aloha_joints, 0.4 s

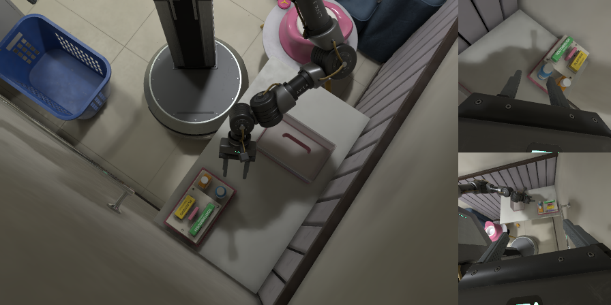R joints 24 125 13 136 -25 43 -56, 336 -271 706, 37 60 -71, 85 -52 0, 110. L joints 38 35 -69 102 -19 -61 -96, 576 177 165, 67 -8 -74, -13 -99 0, 52. Torso joints 924. Base. Camera 730 143 1445, -17 1 -99, 2 100 1
[0.661, 0.609, -1.202, 1.774, -0.329, -1.067, -1.670, 0.47, 0.420, 2.177, 0.228, 2.366, -0.443, 0.751, -0.983, 1.00, 0.924, 0.000, 0.000, 0.000]

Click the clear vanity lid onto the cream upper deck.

[0.583, 0.669, -1.195, 1.913, -0.181, -1.362, -1.550, 0.47, 0.421, 2.177, 0.228, 2.367, -0.444, 0.751, -0.982, 1.00, 0.924, 0.000, 0.000, 0.000]
